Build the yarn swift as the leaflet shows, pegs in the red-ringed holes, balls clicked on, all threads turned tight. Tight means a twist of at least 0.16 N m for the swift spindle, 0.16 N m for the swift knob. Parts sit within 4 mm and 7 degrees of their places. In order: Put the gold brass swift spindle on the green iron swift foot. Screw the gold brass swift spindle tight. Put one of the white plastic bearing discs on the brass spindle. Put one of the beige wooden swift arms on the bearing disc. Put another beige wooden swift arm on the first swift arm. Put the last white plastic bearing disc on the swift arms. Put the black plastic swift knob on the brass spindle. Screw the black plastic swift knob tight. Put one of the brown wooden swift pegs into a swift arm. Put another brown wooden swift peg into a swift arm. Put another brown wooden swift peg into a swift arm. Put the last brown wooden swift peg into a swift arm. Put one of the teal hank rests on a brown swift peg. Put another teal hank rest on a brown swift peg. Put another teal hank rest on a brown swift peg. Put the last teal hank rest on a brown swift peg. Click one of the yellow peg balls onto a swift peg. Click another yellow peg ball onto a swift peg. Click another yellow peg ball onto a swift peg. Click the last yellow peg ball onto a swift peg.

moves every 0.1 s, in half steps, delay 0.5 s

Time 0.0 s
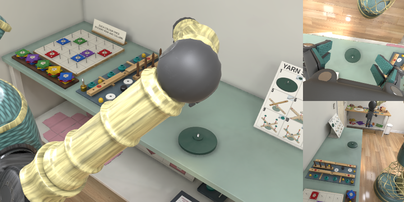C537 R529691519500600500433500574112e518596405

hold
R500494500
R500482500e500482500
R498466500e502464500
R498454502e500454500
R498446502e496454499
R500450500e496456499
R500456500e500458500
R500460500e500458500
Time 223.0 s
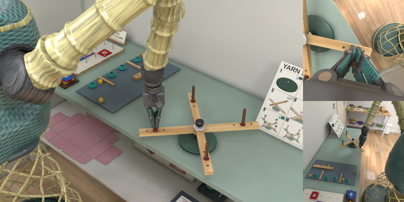C537 R509747552508600501400508500004e510583497

R502518500
hold
hold
hold
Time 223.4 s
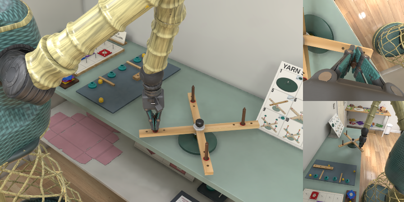C537 R509750552509600500400509500004e512584501

R502510500
R502504498
R502498498499500504500
R500492500499500506500
R500494500499500506500
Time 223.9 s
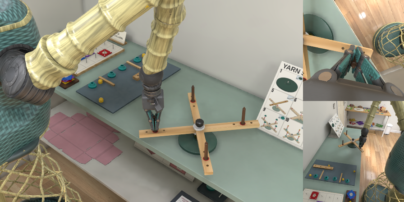C537 R509750552509600500400509500004e512585501

hold
hold
hold
R500498500500500500524
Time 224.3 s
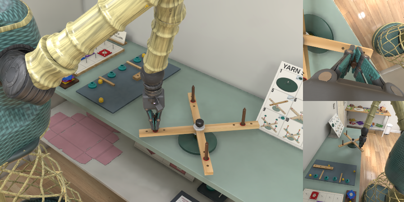C537 R509749552506600500400506500004e511584500

hold
hold
hold
R498500502
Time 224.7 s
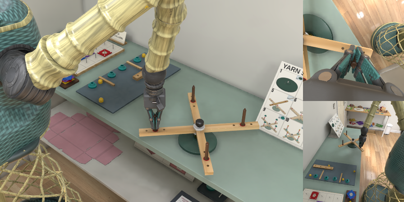C537 R509749552505600500400505500004e511584499

hold
hold
R500500500
hold
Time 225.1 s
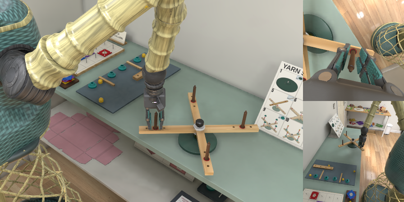C537 R510749552505600500400505500030e511584499

hold
R500480500500500500511
R500458502
R498430502
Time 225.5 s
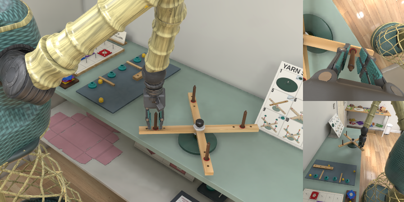C537 R509749552505600500400505500030e511584499

R497412506500498500500e456462423
R493406517500494500500e458470423
R489412533500492502500e466478445
R484432556500490502500e481484489
R479454578500488500500e495490532
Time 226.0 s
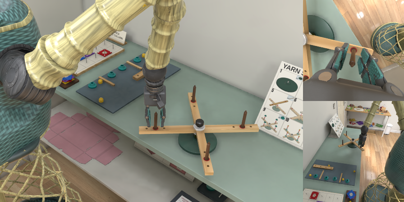C537 R510743552505600500400505500041e506578492

R472482593498488502500e510498570
R470504599500488502500e517506593
R469520601500488502500e519512606
R470528599502488502500e517518609
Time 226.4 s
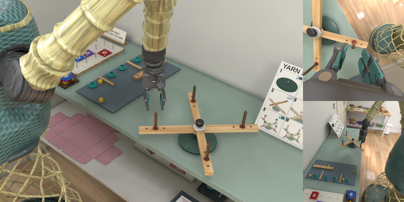C537 R508723557504600501400504496041e498572481

R467532600502488502500e515522609
R470532599502488500500e511526605
R470534599502488500500e510530602
R470534599502488500500e506534600
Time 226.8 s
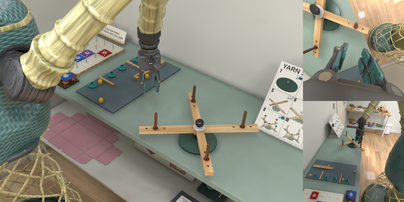C537 R502720577504600500401504487041e501573501

R470534599502488502500
R470534599502488502500
R470534597502488500500
R470534597502488500500e496544586
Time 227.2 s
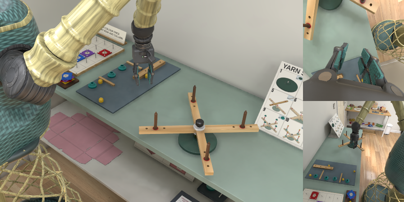C537 R496726596503600500402503479041e503576519

R469532601502488500500e498552583
R470534599500488500500e494552582
R470534599500488502500
R470534599502488502500
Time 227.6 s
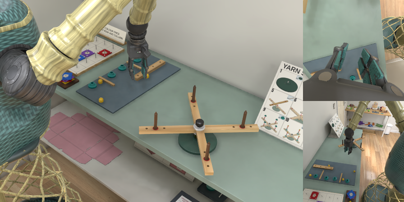C537 R490733618502600500405502470041e503584540

R470532599502488500500
R470534597502488500500e484558572
R470534599502488500500e484564568
R472536597502490500500e480564568
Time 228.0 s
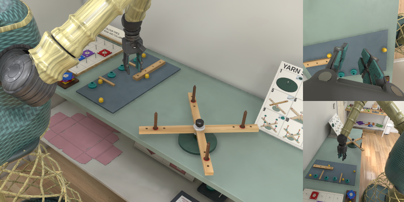C537 R483741641502600500408501460041e502598563

R473536591502490500500e476564565
R474538585502490500500e475564559
R478538570502490500500e476558551
R484536552502492498500e482550540
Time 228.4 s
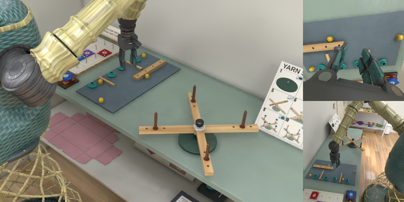C537 R477747660500600500412500453041e499607576

R491528531e488532525
R496520516e492520515
R501508506e497508506
R502504502500500500500e500502500
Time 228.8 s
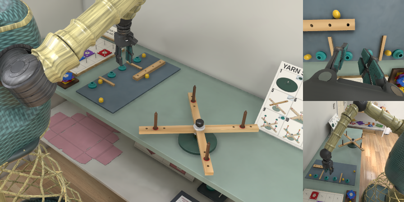C537 R471756682500600499416499446041e494625593

hold
hold
hold
hold
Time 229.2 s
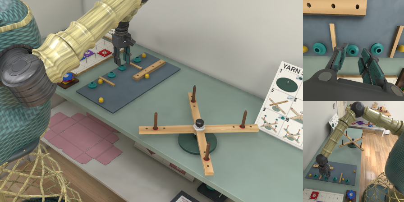C537 R469761688500600500418500443041e492630596

R498514500
R497526504
R497528504
R498520502
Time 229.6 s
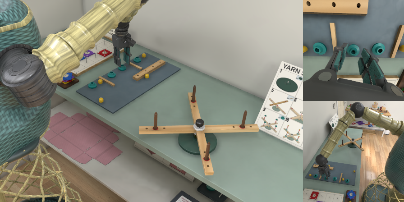C537 R469761689500600500418500443041e492630597

R500510500
hold
R500500500
hold
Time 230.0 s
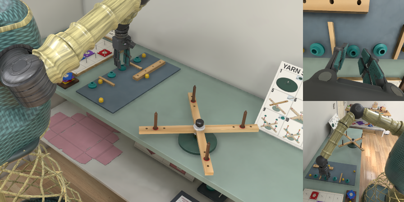C537 R469765689500600500418500443041e491632598

R498500500500500500460
hold
R500500500
hold
hold
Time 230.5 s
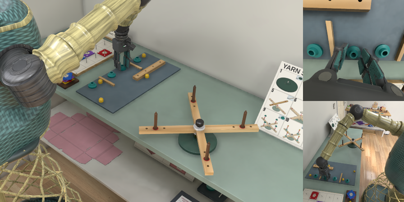C537 R469767689500600500418500443041e491634599

hold
R503480496
R507458493
R519434480e521456465
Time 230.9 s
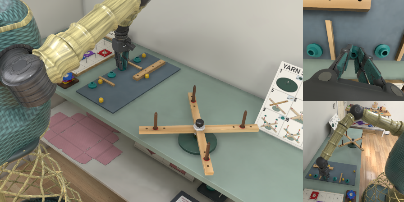C537 R469767689500600500418500443018e491634599

R533422464
R556422447
R568434431
R576450422e555454415
R582462419e555466413
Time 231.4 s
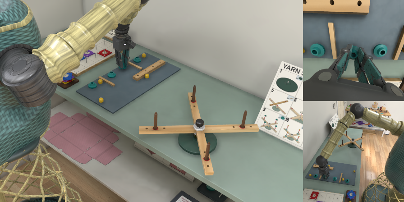C537 R470763688500600500418500443018e491630597

R587470415e551470410
R585474415e549474410
R583474415e545478412
R583478415e541482411
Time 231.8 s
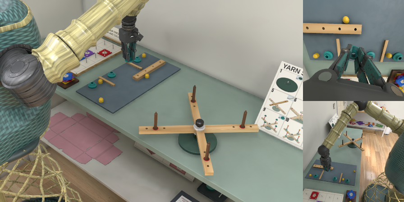C537 R482746675500600501418501443018e502615579

R585478417e537484408
R587474417e534484406
R583476415e529488407
R583476415e526490407
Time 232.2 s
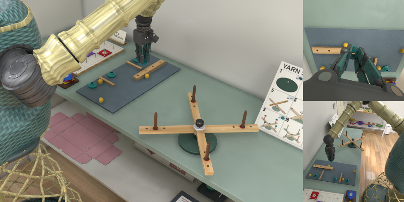C537 R500739657500600500418500443018e513609558

R583476417e524494406
R585474417e522496406
R585476417e517500410
R583478417e513502411
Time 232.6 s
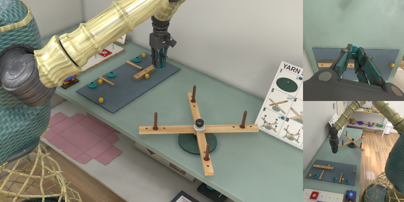C537 R519734638500600500418500443018e520606537

R585476417e511504411
R585474417e508504414
R583476417e506506418
R583476417e503510422
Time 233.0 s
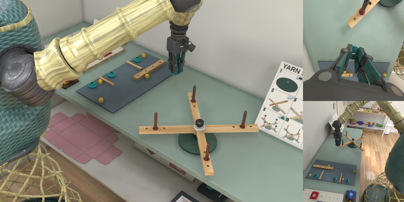C537 R537729619500600500418500443018e525606517

R585476417e501512425
R585476417e498512427
R585478417e499514435
R582482419e498516441
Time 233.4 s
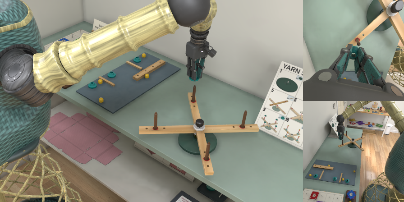C537 R553724602500600500418500443018e527607502

R576496424e501522452
R568510433
R554526449
R535536465
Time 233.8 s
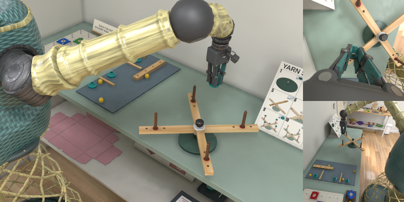C537 R571719583500600500418500443018e527610485

R517532482500498498500
R505522495
hold
hold
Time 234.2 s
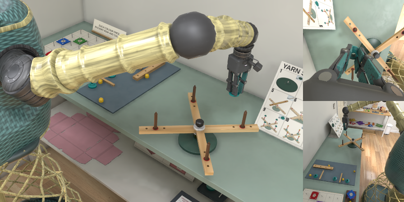C537 R588718566500600500418500443018e527614474

hold
R500500500
hold
hold
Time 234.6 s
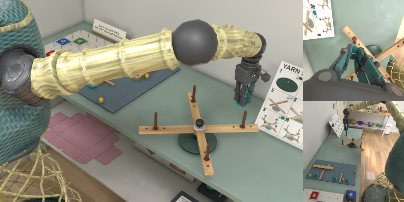C537 R593725561500600500418500443018e529618473

hold
R505500493
R514502486
R517504482
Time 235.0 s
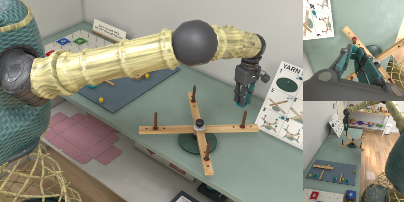C537 R593725561500600500418500443018e529618473

R516506484
R512510490e505516493
R507514493e505514497
R503514496e504506503
R500512500e503504505
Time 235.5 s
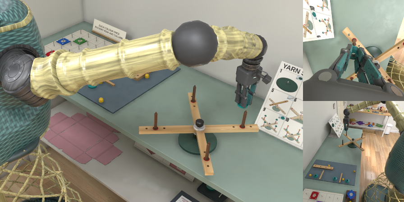C537 R595726559500600500418500443018e529619472

R498512502e504506503
R498514502
R498514502
R498514500
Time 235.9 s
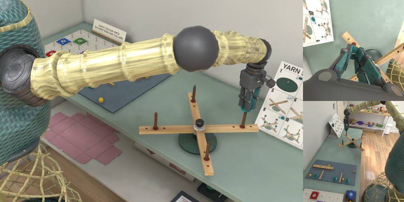C537 R598728556500600500418500443018e529621471

R498516500
R498516502
R500510502
hold
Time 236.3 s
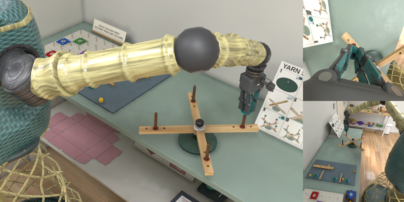C537 R598732556500600500418500443018e530623472

hold
hold
hold
R498518500
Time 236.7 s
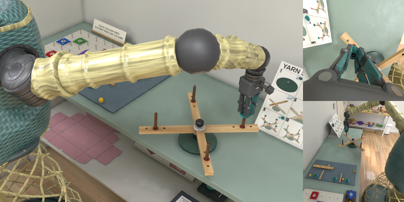C537 R598735556500600500418500443018e531624472

R498538500
R498548502
R498546502e509524507
R498540500
R498530500
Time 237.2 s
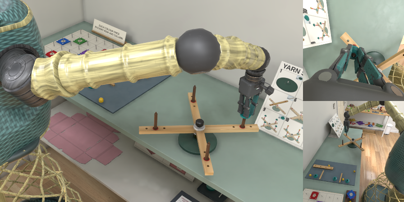C537 R598736556500600500418500443018e531624473

R498514502
hold
hold
hold
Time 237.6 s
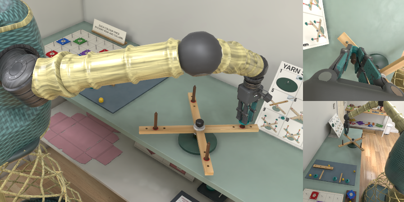C537 R598746556500600500418500443018e533629475

R500500500
R500500500500500500519
hold
hold
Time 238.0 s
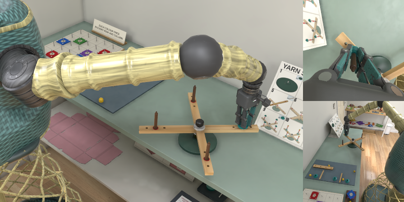C537 R598749556500600500418500443018e534630475

hold
hold
hold
R498480500500500500504
